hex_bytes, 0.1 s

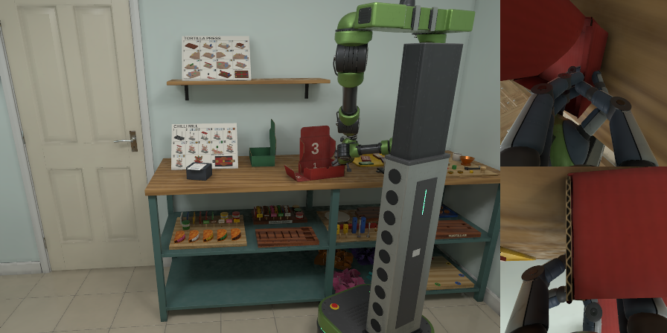R 522 623 1986, -23 65 72, -94 3 -33, 4, tips 0 -12 141, 12 10 143, -12 9 144. L 534 581 1984, -49 87 -8, 81 49 32, 0, tips 0 -3 141, 12 -9 148, -12 -10 148. Base. Camera 1542, 0 30 95, 100 1 0

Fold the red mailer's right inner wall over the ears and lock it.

800800800800800800FF2800800800800800800800800800800800800800800800FFF8007EC7F58008127F78008107F4800800800
